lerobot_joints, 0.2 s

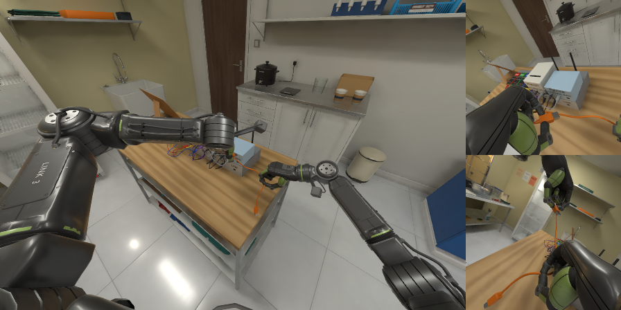R joints 49 21 -45 75 102 -61 -52, 523 18 154, -7 52 -85, 20 84 50, 0, tips 18 38 105, 20 48 108, 7 46 62, -10 44 55, -22 42 51. L joints 102 41 -95 118 54 -92 109, 513 150 278, 20 -9 -98, -87 -48 -13, 4, tips 18 -33 107, 18 -58 109, 6 -45 63, -10 -43 56, -22 -42 51. Torso joints 468. Base. Head 16 39. Camera 107 23 628, 75 21 -63, 27 -96 0
{"right_j1.pos": 49.4, "right_j2.pos": 21.5, "right_j3.pos": -44.8, "right_j4.pos": 75.3, "right_j5.pos": 102.2, "right_j6.pos": -61.5, "right_j7.pos": -51.8, "right_grip.pos": 0, "right_thumb_x.pos": 18.4, "right_thumb_y.pos": 38.0, "right_thumb_z.pos": 105.3, "right_index_x.pos": 19.7, "right_index_y.pos": 48.1, "right_index_z.pos": 107.6, "right_middle_x.pos": 6.7, "right_middle_y.pos": 45.6, "right_middle_z.pos": 62.0, "right_ring_x.pos": -9.8, "right_ring_y.pos": 43.7, "right_ring_z.pos": 55.3, "right_little_x.pos": -22.2, "right_little_y.pos": 41.6, "right_little_z.pos": 50.9, "left_j1.pos": 102.2, "left_j2.pos": 40.7, "left_j3.pos": -94.9, "left_j4.pos": 118.4, "left_j5.pos": 53.9, "left_j6.pos": -92.4, "left_j7.pos": 108.5, "left_grip.pos": 4, "left_thumb_x.pos": 17.8, "left_thumb_y.pos": -33.2, "left_thumb_z.pos": 106.8, "left_index_x.pos": 18.1, "left_index_y.pos": -58.4, "left_index_z.pos": 108.8, "left_middle_x.pos": 6.5, "left_middle_y.pos": -45.3, "left_middle_z.pos": 62.8, "left_ring_x.pos": -9.8, "left_ring_y.pos": -42.7, "left_ring_z.pos": 56.2, "left_little_x.pos": -21.7, "left_little_y.pos": -41.8, "left_little_z.pos": 51.2, "t1.pos": 467.8, "forward.pos": 0.0, "left.pos": 0.0, "turn_left.pos": 0.0, "pan.pos": 15.6, "tilt.pos": 39.0}

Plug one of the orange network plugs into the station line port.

{"right_j1.pos": 48.9, "right_j2.pos": 21.3, "right_j3.pos": -44.6, "right_j4.pos": 75.4, "right_j5.pos": 102.2, "right_j6.pos": -60.7, "right_j7.pos": -52.2, "right_grip.pos": 0, "right_thumb_x.pos": 18.9, "right_thumb_y.pos": 46.2, "right_thumb_z.pos": 101.1, "right_index_x.pos": 21.8, "right_index_y.pos": 38.0, "right_index_z.pos": 100.4, "right_middle_x.pos": 6.7, "right_middle_y.pos": 45.6, "right_middle_z.pos": 61.9, "right_ring_x.pos": -10.0, "right_ring_y.pos": 43.0, "right_ring_z.pos": 56.0, "right_little_x.pos": -21.9, "right_little_y.pos": 41.5, "right_little_z.pos": 51.1, "left_j1.pos": 102.7, "left_j2.pos": 40.2, "left_j3.pos": -96.3, "left_j4.pos": 118.2, "left_j5.pos": 53.5, "left_j6.pos": -92.7, "left_j7.pos": 111.9, "left_grip.pos": 0, "left_thumb_x.pos": 20.4, "left_thumb_y.pos": -54.2, "left_thumb_z.pos": 93.2, "left_index_x.pos": 23.2, "left_index_y.pos": -37.6, "left_index_z.pos": 94.3, "left_middle_x.pos": 6.5, "left_middle_y.pos": -45.2, "left_middle_z.pos": 63.3, "left_ring_x.pos": -9.8, "left_ring_y.pos": -42.3, "left_ring_z.pos": 56.5, "left_little_x.pos": -21.4, "left_little_y.pos": -41.8, "left_little_z.pos": 51.2, "t1.pos": 468.8, "forward.pos": -0.1, "left.pos": -0.1, "turn_left.pos": 0.0, "pan.pos": 15.6, "tilt.pos": 39.0}
